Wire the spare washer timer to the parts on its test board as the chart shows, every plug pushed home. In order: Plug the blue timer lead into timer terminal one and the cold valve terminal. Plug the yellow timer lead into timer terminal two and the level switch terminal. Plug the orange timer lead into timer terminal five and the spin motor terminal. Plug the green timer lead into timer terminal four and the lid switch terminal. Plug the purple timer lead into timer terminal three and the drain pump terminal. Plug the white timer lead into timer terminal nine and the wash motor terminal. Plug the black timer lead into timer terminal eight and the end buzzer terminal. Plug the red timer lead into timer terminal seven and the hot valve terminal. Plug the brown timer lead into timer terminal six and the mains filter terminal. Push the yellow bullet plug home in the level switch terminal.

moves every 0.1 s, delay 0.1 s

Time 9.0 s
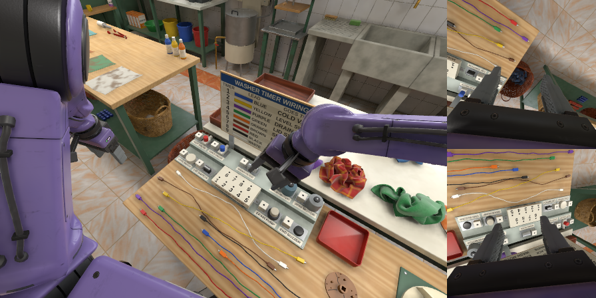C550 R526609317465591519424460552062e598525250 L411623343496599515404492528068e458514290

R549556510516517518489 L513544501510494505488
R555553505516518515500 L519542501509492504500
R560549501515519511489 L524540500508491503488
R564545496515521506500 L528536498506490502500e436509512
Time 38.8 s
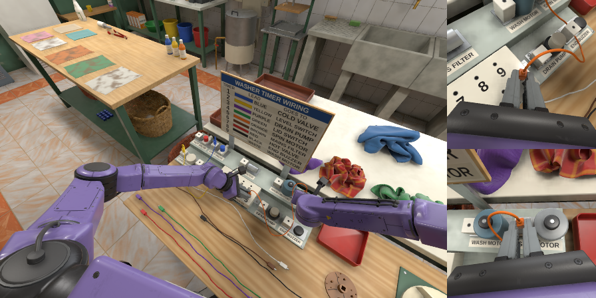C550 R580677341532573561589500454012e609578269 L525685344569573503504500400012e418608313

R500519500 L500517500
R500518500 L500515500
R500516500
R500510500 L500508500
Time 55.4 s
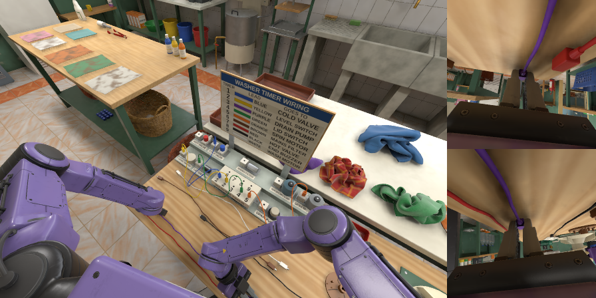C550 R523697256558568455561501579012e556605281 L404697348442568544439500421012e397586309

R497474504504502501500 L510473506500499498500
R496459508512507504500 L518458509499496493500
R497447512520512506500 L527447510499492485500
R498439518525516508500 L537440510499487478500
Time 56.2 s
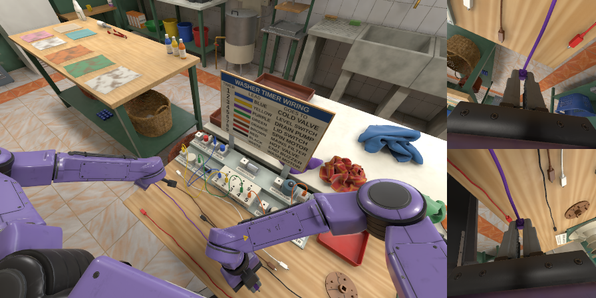C550 R522667266539589476579482559012e577583285 L422668353461586534459516410012e384574297

R517472560532520510500 L581474496497480463500
R519488564533519511500 L584485493497480462500
R519501564533519511500 L585496492498479462500
R519512562533519511500e518503489 L585506491498479462500e512512514
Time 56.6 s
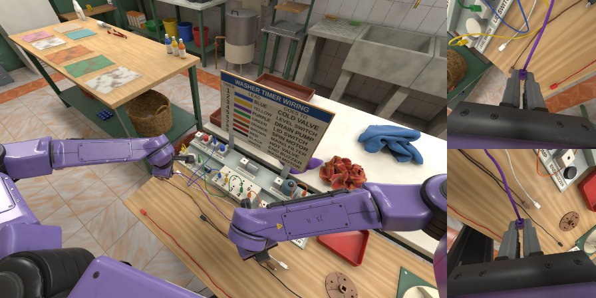C550 R527655287524597506593476529012e593573279 L450657352495597525491525404012e386572299

R518520560533519511500 L584515491498479461500
R517527558533519511500 L581523493497479461500
R516532552532518510500e510542490 L575529495497480463500
R514532543528516509500 L563531498498483467500
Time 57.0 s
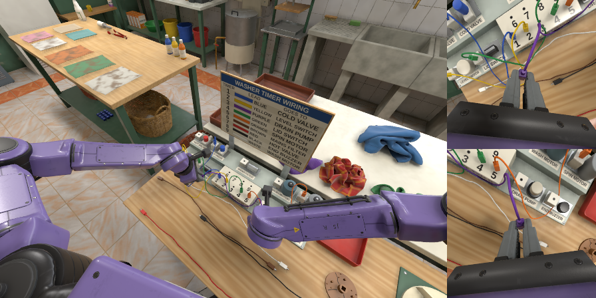C550 R534662309516590540599484497012e600577275 L480662349532591527527518406012e391578305

R511530532523513507500 L548530499498486473500
R507523522517509505500 L532525500499490481500
R503517513511506503500 L518519501499494488500
R501510506506503502500 L508511501499497493500
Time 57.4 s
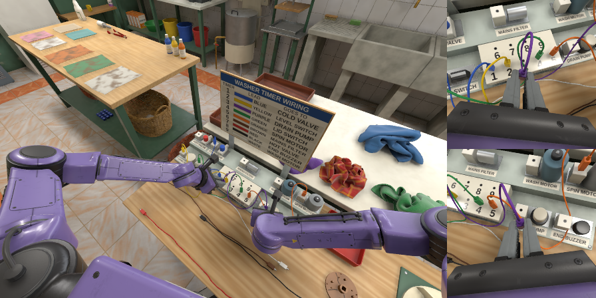C550 R537671322517576562597497476012e600589273 L498671349555576533548503412012e397589309

hold
hold
hold
hold
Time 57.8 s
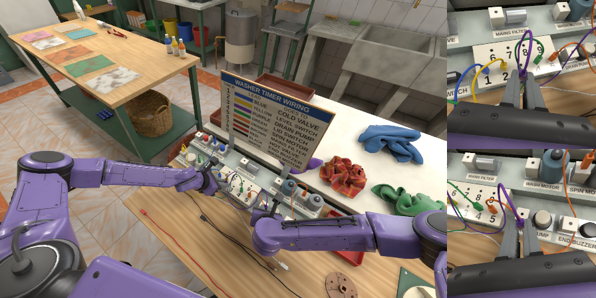C550 R538674324518573566596501474012e600592273 L501674350559573534551499414012e399592309

R500485500 L508503498501500500500
R501470502500500499500 L515507497
R504465513 L519511496
R508473524 L516513497
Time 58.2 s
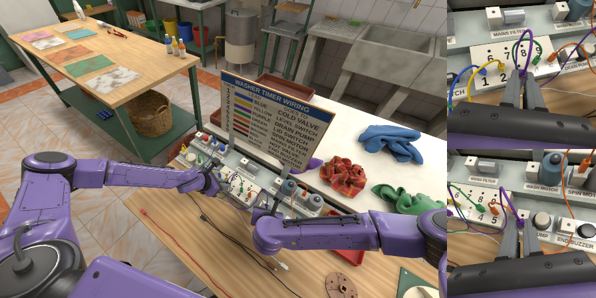C550 R538669324518573566596500474012e601589273 L503675349559573534550500414012e401594309

R511490531 L512513499
R510506530 L509513502
R507518522 L507510506
R504525512500499500500 L506508508
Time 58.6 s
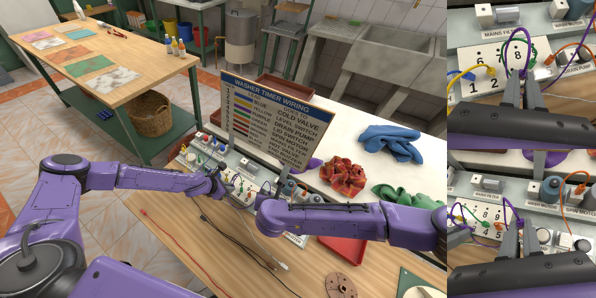C550 R541664333518573566596500473012e602586273 L508680349559573535551500414012e405598311

R501529502 L505504509
R499530496 L503502510
R497527492 L501501510
R496523491 L499500509
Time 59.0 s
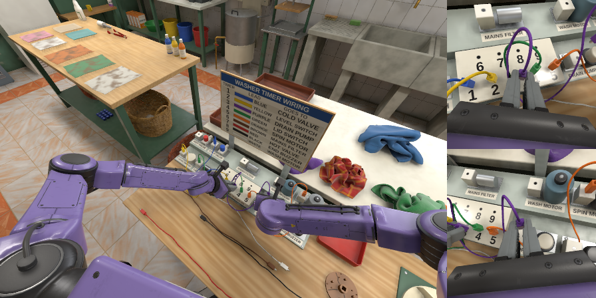C550 R542674336518573566597499474012e600592273 L510682352559573535551500414012e408599313

R496517493 L498500506
R498512496 L498500504
R499507498 L498501502
hold
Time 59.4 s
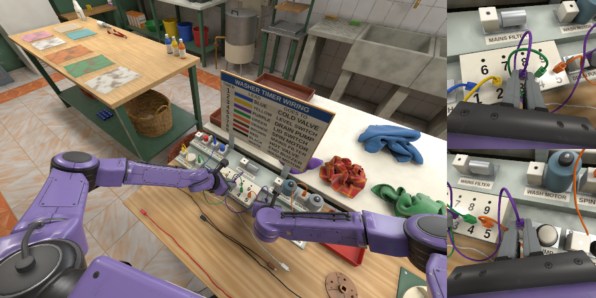C550 R541681333518573566597499474012e598596273 L510682355559573535551500414012e409598313

hold
hold
hold
R500501500
R500503500 L500501499
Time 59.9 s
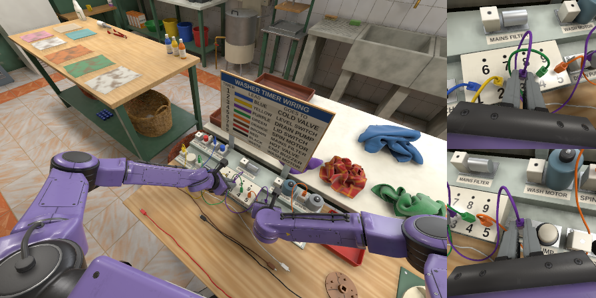C550 R541682333518573566597500474012e598597273 L509682355559573535551500414012e409598313

R500505500 L500503500
R500507500 L500506500
R500509499 L500510500500501501500
R501512499 L500513500
